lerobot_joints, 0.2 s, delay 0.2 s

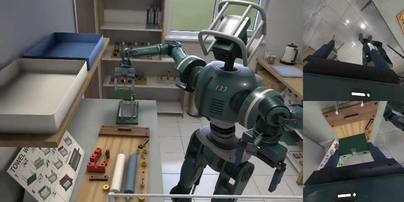R joints 77 117 -79 108 -53 75 108, 289 -480 270, 30 47 -83, -86 52 -1, 84. L joints 19 104 5 121 115 -103 33, 298 388 370, 0 0 -100, 0 -100 0, 110. Torso joints 486. Base. Camera 864 690 887, -48 -74 -47, -85 53 4
{"right_j1.pos": 76.8, "right_j2.pos": 116.6, "right_j3.pos": -78.6, "right_j4.pos": 107.7, "right_j5.pos": -52.5, "right_j6.pos": 75.1, "right_j7.pos": 107.8, "right_grip.pos": 76, "left_j1.pos": 19.0, "left_j2.pos": 104.0, "left_j3.pos": 5.5, "left_j4.pos": 121.4, "left_j5.pos": 114.9, "left_j6.pos": -103.4, "left_j7.pos": 32.7, "left_grip.pos": 100, "t1.pos": 486.2, "forward.pos": 0.0, "left.pos": 0.0, "turn_left.pos": 0.0}

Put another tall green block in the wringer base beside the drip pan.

{"right_j1.pos": 76.9, "right_j2.pos": 121.0, "right_j3.pos": -80.4, "right_j4.pos": 99.7, "right_j5.pos": -50.8, "right_j6.pos": 82.3, "right_j7.pos": 96.5, "right_grip.pos": 67, "left_j1.pos": 19.0, "left_j2.pos": 104.0, "left_j3.pos": 5.5, "left_j4.pos": 121.2, "left_j5.pos": 114.9, "left_j6.pos": -103.5, "left_j7.pos": 32.6, "left_grip.pos": 100, "t1.pos": 485.6, "forward.pos": 0.0, "left.pos": 0.0, "turn_left.pos": 0.0}
